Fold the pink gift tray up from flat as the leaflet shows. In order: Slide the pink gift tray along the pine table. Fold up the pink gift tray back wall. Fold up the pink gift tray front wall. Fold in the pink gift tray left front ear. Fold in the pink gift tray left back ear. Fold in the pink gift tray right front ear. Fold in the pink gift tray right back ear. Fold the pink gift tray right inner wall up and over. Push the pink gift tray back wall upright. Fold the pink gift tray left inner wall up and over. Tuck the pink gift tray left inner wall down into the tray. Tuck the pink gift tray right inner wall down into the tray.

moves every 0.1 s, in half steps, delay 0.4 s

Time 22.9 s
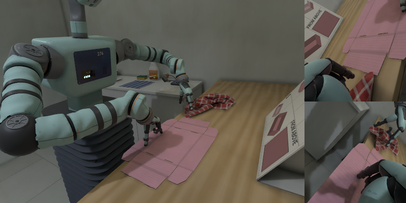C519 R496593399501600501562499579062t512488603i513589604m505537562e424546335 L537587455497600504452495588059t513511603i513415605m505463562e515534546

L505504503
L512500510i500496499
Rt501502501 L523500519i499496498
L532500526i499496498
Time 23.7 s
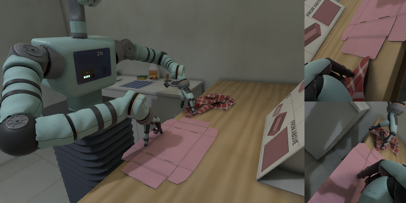C519 R496593399500600501562499579061t512489603i513589604m505537562e425546335 L542592459497600504450495587060t513511603i514412604m505463562e514534548

L543498534i498502501
L539498531i499503501
L527498522
L516496514i499503501
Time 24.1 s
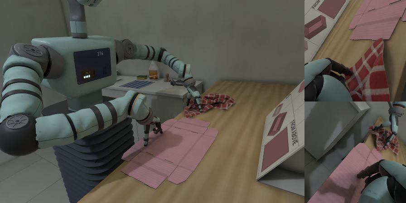C519 R496593398500600501562499579061t513489603i513589604m505537562e425546335 L552592467497600504450495587062t513511603i513408603m505463562e513529550

L507484509i499502501
L502470502
Rt501504501 L494458487i500499500
L488452475i501499500
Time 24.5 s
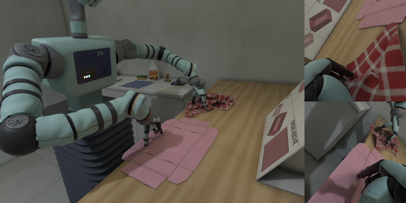C519 R496593398500600501562499579061t513489603i513589604m505537562e424546335 L558592472497600504450495587061t513511603i513411604m505463562e513527551

L486450472i501499500
Ri499499500 L486452474
L489470483
L495488495
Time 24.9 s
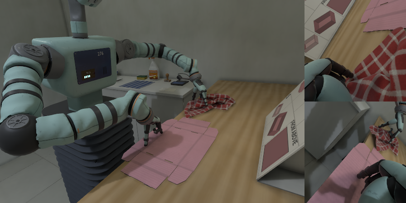C519 R496593398500600501562499579061t513489603i513589604m505537562e424546335 L558585470497600505450495587060t513511603i512412604m505463562e514522551

hold
Rt501505502
Ri500498500
hold
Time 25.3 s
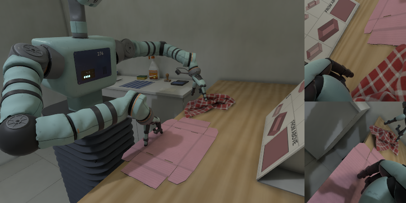C519 R496593398500600501562499579061t513489603i512589603m505537562e425546335 L556578466497600505450495586061t513511603i513411604m505463562e515519550

Ri501498500
Rt502505501
Ri501496501
Ri500495502
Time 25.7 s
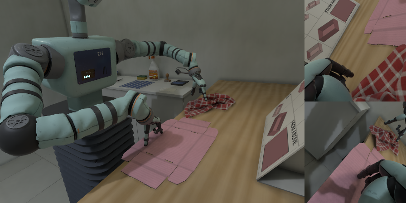C519 R496593399500600501562499579061t513489603i512589603m505537562e425546335 L556578466497600505450495587061t513511603i513411604m505463562e515519550

Ri500493502
Ri500491503
Rt501506501i500490502
Ri501489503
Ri501489503
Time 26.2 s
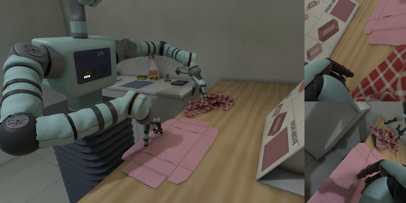C519 R496593398501600501562499579060t513489603i513587604m505537562e424546335 L556578466497600505450495587061t513511603i513411604m505463562e515519550

Rt501504500i501489502
hold
Rt500503500
hold
hold
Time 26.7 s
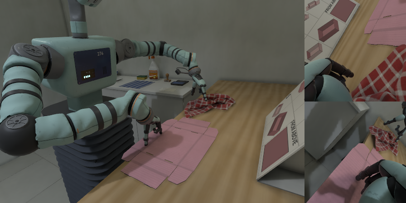C519 R496592399501600501562499579056t513491603i513583605m505537562e424546335 L556578466497600505450495587061t513511603i513411604m505463562e515519550

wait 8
Rt499503500
hold
hold
hold
hold
Li501500500m500500507
Li503500500m499493525
Li504499500m498469539
Li504499500m499449534
Lm499454518
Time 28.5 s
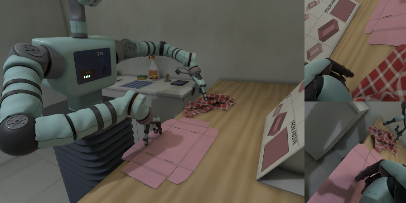C519 R496592399501600502562498578055t513492602i513582605m505537562e424546335 L556578466497600505450495587061t513511603i513411604m505463562e515519550

Lm500476503
Lm500490500
hold
Li500502501m500501500
